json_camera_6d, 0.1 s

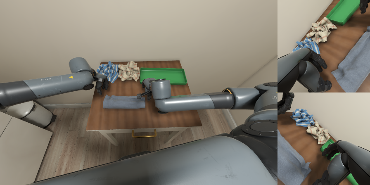R 49 -2 659, -1 51 86, -20 -84 50, 75, tips 17 1 124, 28 92 125, 6 92 125, -17 92 121. L -215 -15 671, -7 76 65, -27 61 -75, 34, tips 16 -21 123, 26 -72 125, 6 -72 124, -15 -72 121. Base. Head -13 56. Camera 1437, 0 -55 -83
{"right": {"position": [0.049, -0.002, 0.659], "rotation": [-0.981, 0.163, -0.108, -0.195, -0.842, 0.503], "gripper": 0.075, "thumb": [0.017, 0.001, 0.124], "index": [0.028, 0.092, 0.125], "middle": [0.006, 0.092, 0.125], "ring": [-0.017, 0.092, 0.121]}, "left": {"position": [-0.215, -0.015, 0.671], "rotation": [0.959, 0.231, -0.161, -0.272, 0.609, -0.745], "gripper": 0.034, "thumb": [0.016, -0.021, 0.123], "index": [0.026, -0.072, 0.125], "middle": [0.006, -0.072, 0.124], "ring": [-0.015, -0.072, 0.121]}, "base": [0.000, 0.000, 0.000], "head": [-0.223, 0.985]}

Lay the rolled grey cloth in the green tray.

{"right": {"position": [0.049, -0.003, 0.659], "rotation": [-0.981, 0.163, -0.109, -0.196, -0.842, 0.502], "gripper": 0.075, "thumb": [0.017, 0.001, 0.124], "index": [0.027, 0.092, 0.125], "middle": [0.006, 0.092, 0.125], "ring": [-0.016, 0.092, 0.121]}, "left": {"position": [-0.190, -0.020, 0.673], "rotation": [0.969, 0.205, -0.139, -0.228, 0.522, -0.822], "gripper": 0.034, "thumb": [0.016, -0.021, 0.123], "index": [0.026, -0.072, 0.125], "middle": [0.006, -0.072, 0.124], "ring": [-0.015, -0.072, 0.121]}, "base": [0.000, 0.000, 0.000], "head": [-0.223, 0.985]}
